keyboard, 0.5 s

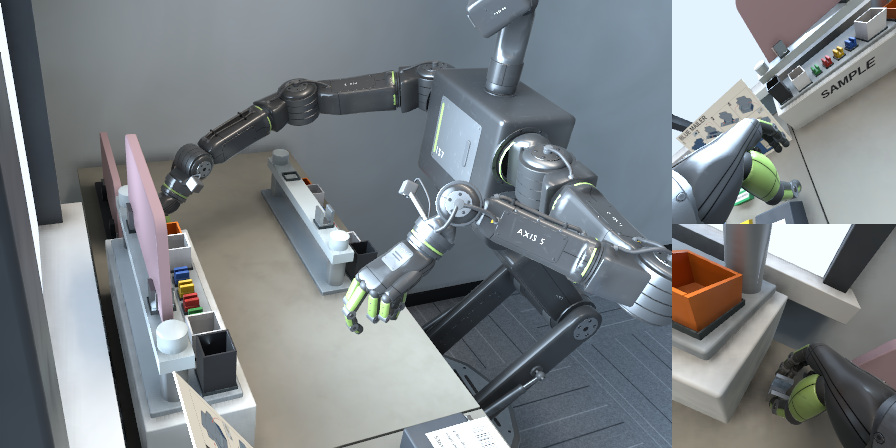R -308 844 1146, 11 96 -27, -93 0 -37, 28, tips 15 23 125, 24 66 126, 6 68 125, -10 40 66, -22 39 59. L 127 655 781, 0 100 -1, 89 0 45, 51, tips 15 -14 124, 24 -80 125, 6 -80 125, -10 -41 66, -21 -39 60. Base. Camera 879, 5 53 85, 99 -10 0

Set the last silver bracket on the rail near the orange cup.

R> d7 r23 w7 x17 thumb 1 11 -4 index -1 -5 -2 middle 0 -6 -2 ring 0 -1 -4 little 1 1 -3
